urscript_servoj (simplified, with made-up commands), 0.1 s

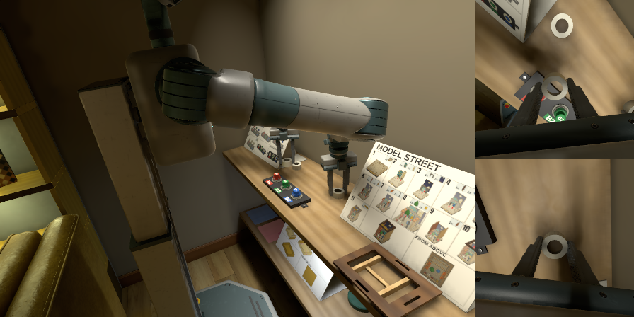R joints 72 7 -108 72 78 -66 -5, 612 14 22, 0 0 -100, 97 -26 0, 48. L joints 57 49 -81 115 -117 85 -56, 502 249 99, 1 0 -100, 84 -54 1, 48. Torso joints 831. Base. Camera 21 -786 652, 21 89 -41, 95 -29 -14
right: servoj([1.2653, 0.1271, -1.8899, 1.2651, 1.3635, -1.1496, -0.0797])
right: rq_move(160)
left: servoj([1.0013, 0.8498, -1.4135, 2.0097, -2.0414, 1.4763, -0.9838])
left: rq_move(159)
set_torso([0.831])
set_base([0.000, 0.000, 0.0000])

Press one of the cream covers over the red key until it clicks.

right: servoj([1.2652, 0.1268, -1.8899, 1.2639, 1.3638, -1.1497, -0.0807])
right: rq_move(182)
left: servoj([0.9486, 0.8870, -1.4401, 2.1571, -2.0942, 1.4866, -0.8313])
left: rq_move(182)
set_base([0.000, 0.000, 0.0001])
